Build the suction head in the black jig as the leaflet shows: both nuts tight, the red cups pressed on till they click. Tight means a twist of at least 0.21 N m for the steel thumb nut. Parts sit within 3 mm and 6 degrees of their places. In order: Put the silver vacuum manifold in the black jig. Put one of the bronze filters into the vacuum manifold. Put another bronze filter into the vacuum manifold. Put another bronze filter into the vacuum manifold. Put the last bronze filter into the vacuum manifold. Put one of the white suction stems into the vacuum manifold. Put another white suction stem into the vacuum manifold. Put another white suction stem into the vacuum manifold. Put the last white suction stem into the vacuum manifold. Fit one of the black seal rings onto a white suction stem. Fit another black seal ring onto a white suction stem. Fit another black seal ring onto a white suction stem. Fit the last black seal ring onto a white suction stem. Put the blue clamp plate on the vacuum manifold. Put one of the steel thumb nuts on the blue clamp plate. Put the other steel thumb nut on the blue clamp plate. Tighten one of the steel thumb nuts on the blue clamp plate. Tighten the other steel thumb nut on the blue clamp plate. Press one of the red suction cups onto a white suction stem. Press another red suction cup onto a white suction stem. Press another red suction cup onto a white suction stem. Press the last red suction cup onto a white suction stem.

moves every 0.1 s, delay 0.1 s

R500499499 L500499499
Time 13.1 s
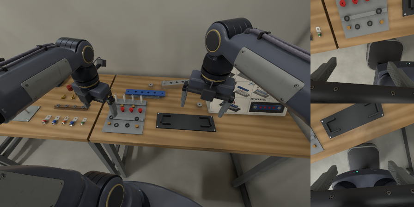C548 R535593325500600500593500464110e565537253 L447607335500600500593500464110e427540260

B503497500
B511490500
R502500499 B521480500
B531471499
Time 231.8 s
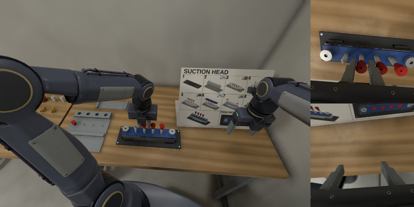C548 R582628324500600500600500494080e577539252 L486638338500600500600500493026e438539291

L497468499
L494465500500500500505
L483475503
L469488506
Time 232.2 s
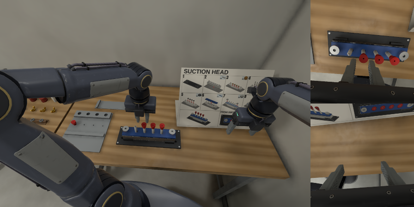C548 R582628324500600500600500494080e577539252 L484626338500600500600500493026e435539285

L455501508500500500500
L447509509
L445514509
L444516510
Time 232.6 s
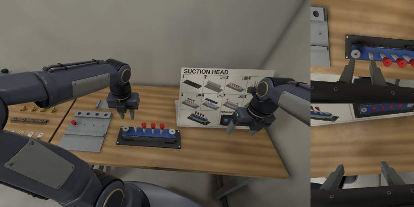C548 R582628324500600500600500494080e577539252 L465627342500600500600500493031e431539279

L446516510
L445517510
L446518509
L447519510
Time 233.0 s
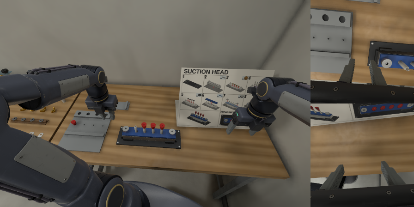C548 R582628324500600500600500494080e577539252 L443634346501600500600499493031e431539278

L447519510
L446519510
L446518510
L446518510
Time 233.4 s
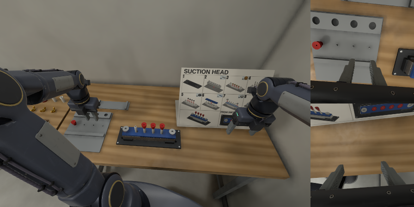C548 R582628324500600500600500494080e577539252 L421642351501600500600499493031e432539285

L446517510
L448516509
L456513507
L467509506
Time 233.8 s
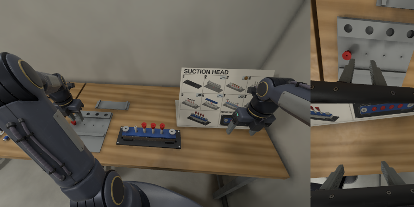C548 R582628324500600500600500494080e577539252 L399649355500600500600500493031e431544299

L480504503
L492501501
hold
hold
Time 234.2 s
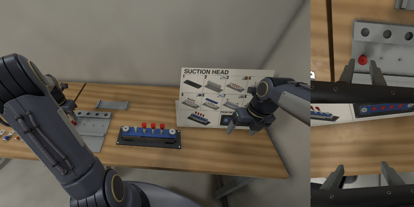C548 R582628324500600500600500494080e577539252 L391651357500600500600500493031e428547304

hold
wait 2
L502499499
hold
hold
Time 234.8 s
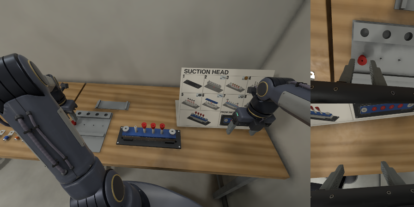C548 R582628324500600500600500494080e577539252 L392651357500600500600500493031e428547304

hold
L500508498
L500517498
L500521499
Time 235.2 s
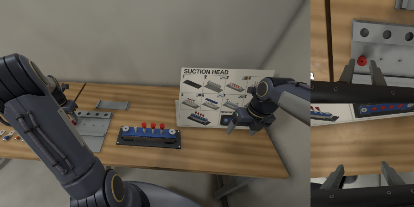C548 R582628324500600500600500494080e577539252 L392652357500600500600500493031e428547305

L500516499
L500509499
L501502499
hold
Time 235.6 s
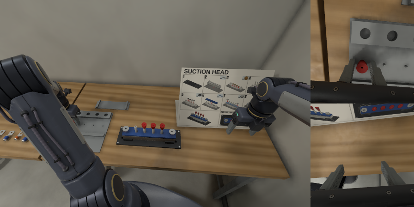C548 R582628324500600500600500494080e577539252 L392660356500600500600500493031e427550308

L501499499500500500468
hold
hold
hold
hold
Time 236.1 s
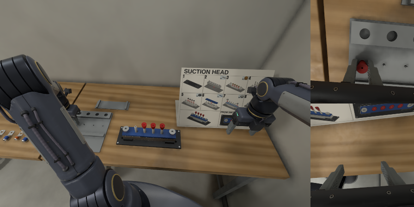C548 R582628324500600500600500494080e577539252 L392660356500600500600500493021e427550308

hold
L500497499
L501486499
L504473498
L516467495
L529467492
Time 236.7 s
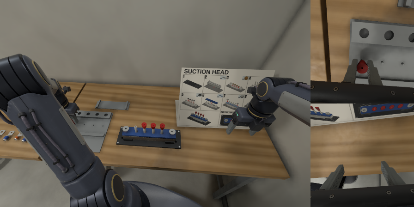C548 R582628324500600500600500494080e577539252 L392655356500600500600500493021e428548305

L541470490
L546474489
L550477488
L551479488
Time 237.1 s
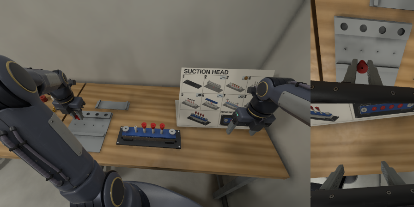C548 R582628324500600500600500494080e577539252 L407642353500600500600500493021e432541292

L552480488
L554481488
L553483488
L553484488
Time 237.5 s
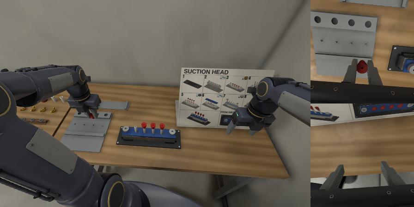C548 R582628324500600500600500494080e577539252 L429634349499600500600501493021e431539279

L554485487
L553486488
L554488488
L554491488
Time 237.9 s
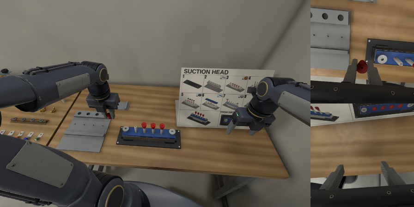C548 R582628324500600500600500494080e577539252 L451628344499600500600501493021e430539275

L551496488
L545501489
L530510493
L516518496
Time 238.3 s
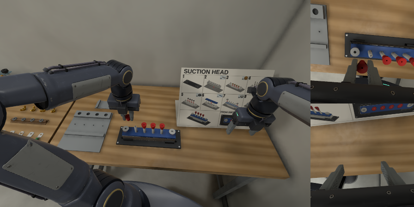C548 R582628324500600500600500494080e577539252 L471626339499600500600501493021e431539279

L505522498
L501521499
L500512499
L500504499
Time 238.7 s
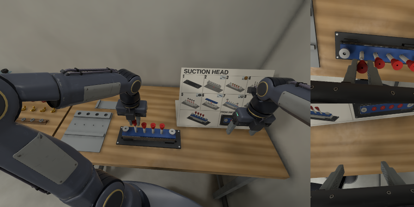C548 R582628324500600500600500494080e577539252 L476634339500600500600500493021e433539284

hold
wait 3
L499499499
L499500499
L499500499
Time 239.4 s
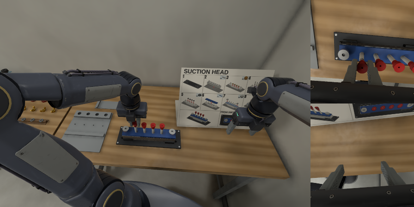C548 R582628324500600500600500494080e577539252 L476635339500600500600500493021e434539284

hold
hold
L500503500
L500506500
L499508500
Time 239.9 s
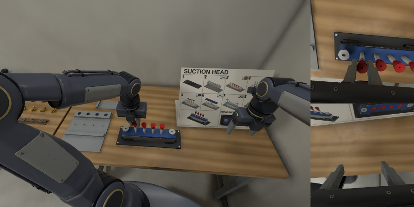C548 R582628324500600500600500494080e577539252 L475636339500600500600500493021e434539285

L499506500
L500504499
L500502499
hold
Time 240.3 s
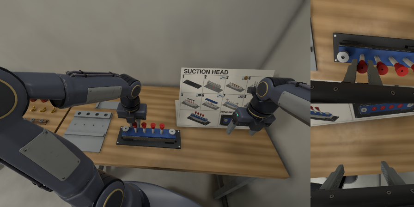C548 R582628324500600500600500494080e577539252 L475638339500600500600500493021e434539286

hold
L500499499
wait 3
L500500499500500500515
L500500499500500500506
hold
hold
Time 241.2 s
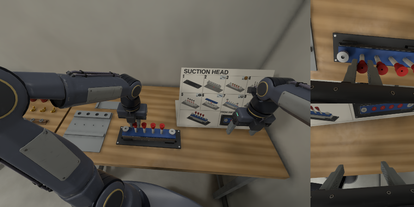C548 R582628324500600500600500494080e577539252 L475638339500600500600500493021e434539286

hold
hold
L499495499
L499483499
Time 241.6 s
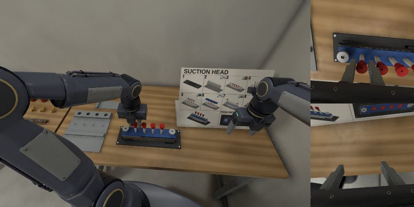C548 R582628324500600500600500494080e577539252 L476638339500600500600500493027e435539286

L499470498501500500540
L499458495501500500540
L497454489500500500540
L494456479500500500540
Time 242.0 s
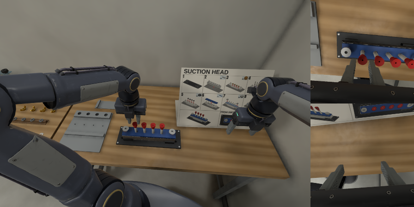C548 R582628324500600500600500494080e577539252 L475628338500600501600500493033e432539280

L492466474499500500540
L493474476499500500540
L496483484500500500533
L498492492
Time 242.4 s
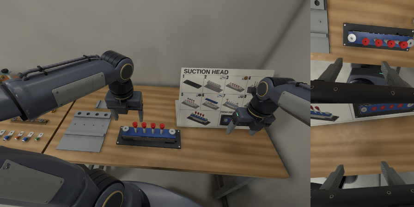C548 R582628324500600500600500494080e577539253 L473613330500600500600500493091e426540268

hold
hold
hold
hold
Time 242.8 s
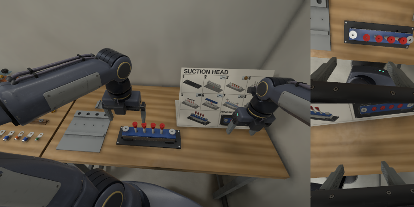C548 R582628325500600500600500494080e577539252 L472611328500600501600500493109e424541266

hold
hold
hold
hold
